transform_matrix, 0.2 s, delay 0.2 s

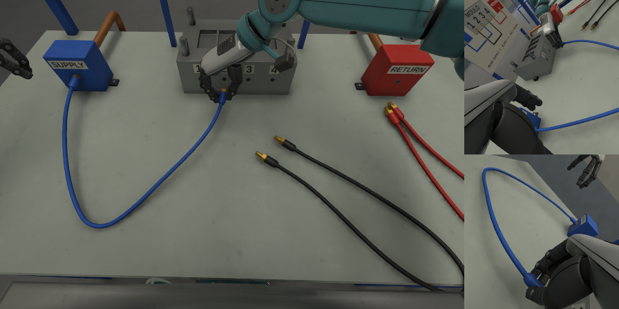R 541 32 62, 5 0 -100, -1 100 0, 11, tips 16 33 124, 24 59 126, 7 57 125. L 450 420 165, 0 0 -100, -65 76 0, 96, tips 15 12 123, 21 -104 125, 4 -107 125. Base. Head 1 59. Camera 167 1 419, 52 1 -86, 2 -100 0
right matrix: -0.999 -0.009 0.052 0.541 -0.009 1.000 0.002 0.032 -0.052 0.002 -0.999 0.062; gripper: 0.011; thumb: 0.016 0.033 0.124; index: 0.024 0.059 0.126; middle: 0.007 0.057 0.125
left matrix: -0.763 -0.646 0.002 0.450 -0.646 0.763 0.001 0.420 -0.002 -0.001 -1.000 0.165; gripper: 0.096; thumb: 0.015 0.012 0.123; index: 0.021 -0.104 0.125; middle: 0.004 -0.107 0.125
base: 0.000 0.000 0.000
head: 0.020 1.030

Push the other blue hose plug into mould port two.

right matrix: -0.996 -0.087 0.020 0.568 -0.087 0.996 0.005 0.032 -0.020 0.003 -1.000 0.057; gripper: 0.000; thumb: 0.016 0.060 0.113; index: 0.022 0.047 0.122; middle: 0.006 0.044 0.118
left matrix: -0.763 -0.646 0.002 0.450 -0.646 0.763 0.001 0.420 -0.002 0.000 -1.000 0.165; index: 0.021 -0.106 0.124
head: 0.019 1.029
